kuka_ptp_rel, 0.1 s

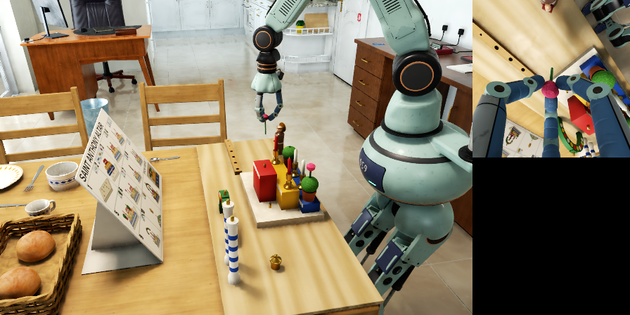R joints 30 18 121 7 35 -142, 344 -205 197, 1 0 -100, -27 96 0, 18, tips 0 -18 146, 13 8 146, -16 9 146. Torso joints 284. Base. Camera 636 922 663, -15 -87 -47, -98 18 -2

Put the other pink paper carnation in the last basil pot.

PTP_REL {A1 -1.88, A2 -2.87, A3 2.87, A4 -0.34, A5 -0.07, A6 1.55}
GRIP(3.6)
